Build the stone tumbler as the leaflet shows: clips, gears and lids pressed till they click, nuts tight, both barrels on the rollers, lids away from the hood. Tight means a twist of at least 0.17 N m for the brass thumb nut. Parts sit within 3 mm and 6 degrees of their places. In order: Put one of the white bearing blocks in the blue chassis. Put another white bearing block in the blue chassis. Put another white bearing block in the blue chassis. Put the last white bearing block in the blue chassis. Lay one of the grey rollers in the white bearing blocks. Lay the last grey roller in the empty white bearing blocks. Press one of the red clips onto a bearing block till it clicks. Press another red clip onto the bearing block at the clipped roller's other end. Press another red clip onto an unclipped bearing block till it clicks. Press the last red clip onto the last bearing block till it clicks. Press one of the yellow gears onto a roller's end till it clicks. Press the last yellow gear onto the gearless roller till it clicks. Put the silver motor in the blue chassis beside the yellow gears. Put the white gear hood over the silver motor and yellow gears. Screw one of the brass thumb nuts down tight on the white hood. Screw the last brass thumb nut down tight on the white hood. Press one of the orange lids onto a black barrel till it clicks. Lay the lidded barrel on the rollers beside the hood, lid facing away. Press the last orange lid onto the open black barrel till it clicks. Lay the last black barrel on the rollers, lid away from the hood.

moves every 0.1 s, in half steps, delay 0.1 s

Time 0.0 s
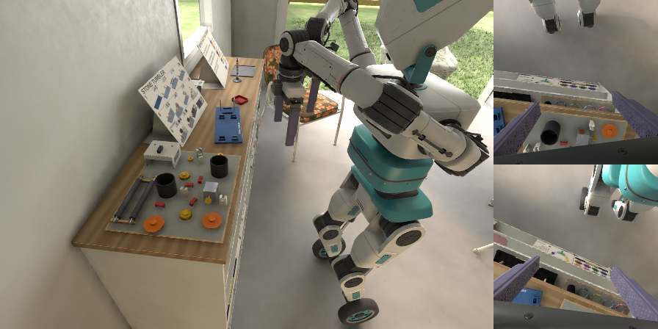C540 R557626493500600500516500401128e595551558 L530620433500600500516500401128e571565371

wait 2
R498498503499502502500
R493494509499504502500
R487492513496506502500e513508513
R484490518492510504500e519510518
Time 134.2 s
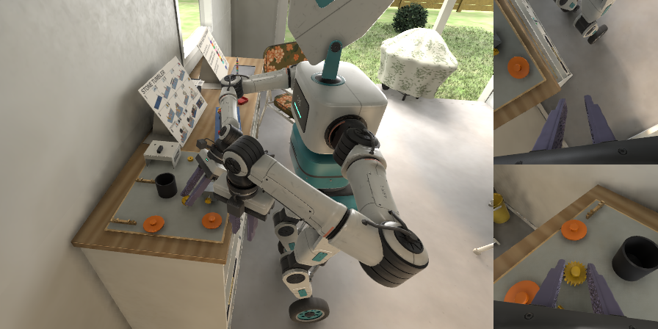C540 R451672413445575464457512590039e486616512 L499647361503599511588503453032e558600314

R520468592488524473500 L494500609518490496500
R519474593488524473500 L495502608518490496500
R519480596488526473500 L494502609518492496500
R521484597488526473500 L494502609518492496500
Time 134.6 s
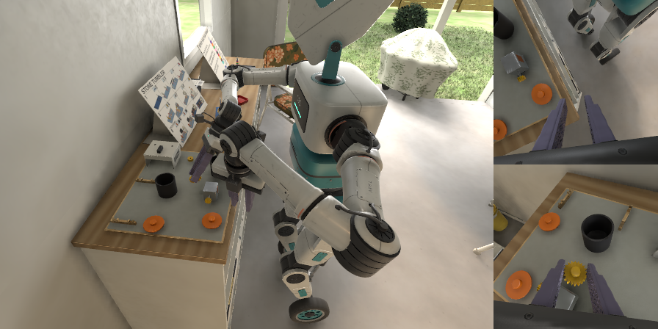C540 R455666433453581465478527594039e489615532 L498647385504597523591506460032e546598317

R522486598488524473500 L494502609518492496500
R524488597488524473500e541492590 L494502609518492496500e442492529
R522490596488524473500e547490587 L492504608517490498500e444490530
R521490597488524473500e553492585 L492504608517490498500e443492534
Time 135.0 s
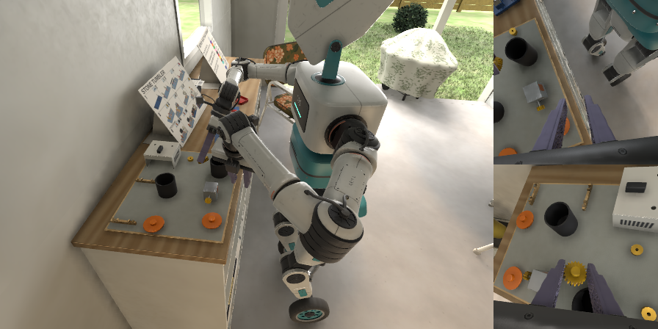C540 R460663455463586465502538592039e498614552 L496648409505594535594507467032e533596323

R521492597488524473500 L492504608518492496500
R521492597487524475500 L492504608518492496500
R521494597487524475500 L492504608518490496500
R522494596488524473500 L492504608517490498500
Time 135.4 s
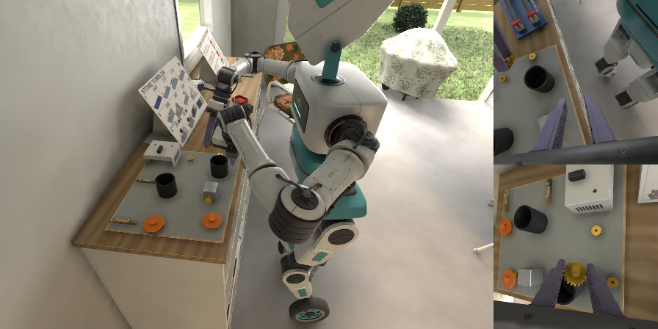C540 R464661476474589462527545585039e513613569 L495649433506588546596507474032e519597332

R522494596488524473500 L489506608517492498500
R522496596488524473500 L489508608520492498500e451510553
R520496594488524473500 L491508607520490498500e455508558
R520496594490524474500 L491506607517490498500e455512561
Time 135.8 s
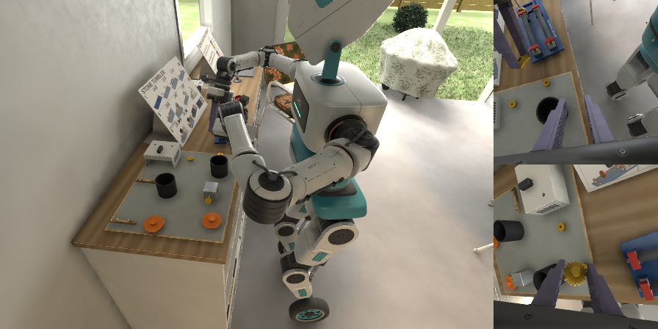C540 R469660497484589457551545574039e530610581 L494651457505582557598507481032e507598345

R519496596488524476500 L491508607517490498500e458514564
R519498596487524475500 L491510607517490498500e462516569
R522500596487524475500 L491512607517490498500e466518570
R520498594490524474500 L489514605517490498500
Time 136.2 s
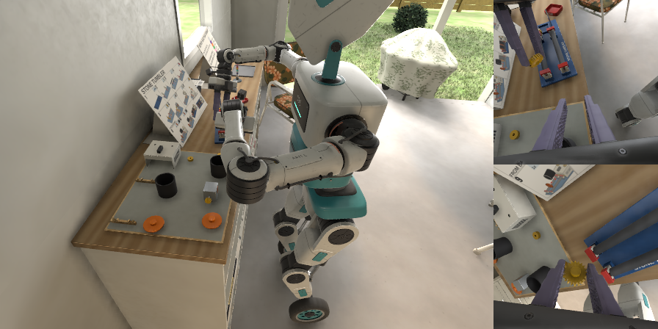C540 R473659518492587450571540558039e545607586 L492653480503574567599506489032e498601361

R520498594490524474500 L489514605517492498500
R520500594487524475500 L487514604518492499500
R520502594487524475500 L487520604518490499500
R518502595490524474500 L489524603518490496500
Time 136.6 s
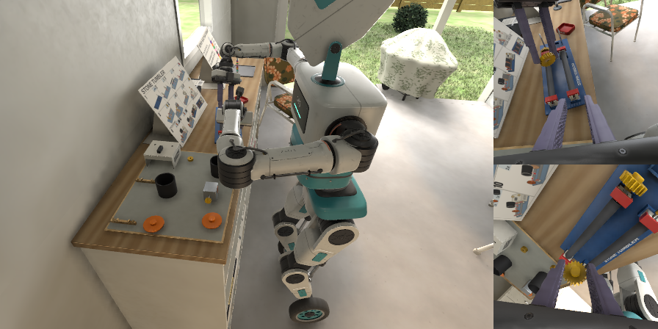C540 R478659539499582443587529540039e553605588 L490656503501565576600504495032e494608377

R518504595490524474500 L487526601517490498500
R519506593487522475500 L487532599517490498500
R519508593487522475500 L489542593517490498500
R518512590490524474500 L489548583516490499504e515554565
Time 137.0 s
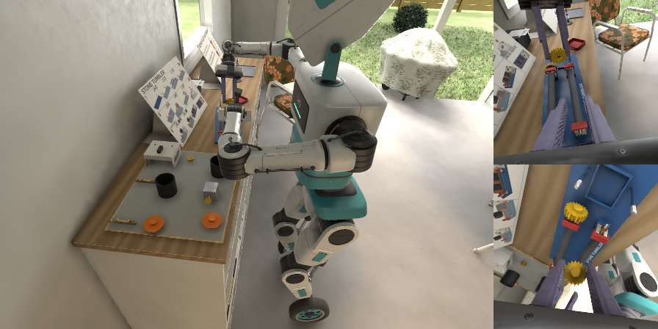C540 R482660560503576435597514521039e553606588 L489663525498556583600501502032e494619394

R514520579492522478500 L491554561513492500500
R512528565494516482500 L492554539508494499500
R508540542495510486500 L492550517
R504552521 L494538505
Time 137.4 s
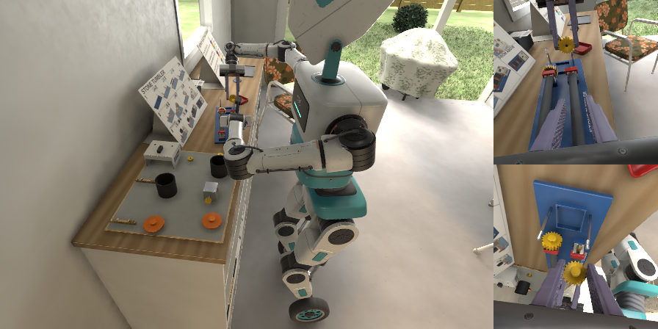C540 R484665575504571429600501507039e547608586 L488674535495550586600499506036e497628403

R499556507501502498500 L497520500
R499556502
R500548500
R498536499500500500500
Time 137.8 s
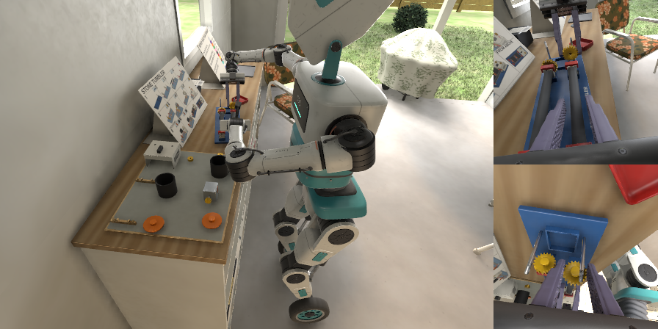C540 R485677575504571429600500507039e544612586 L487677535494550586600500507036e498630403

R500518500
R500506500
hold
hold
hold
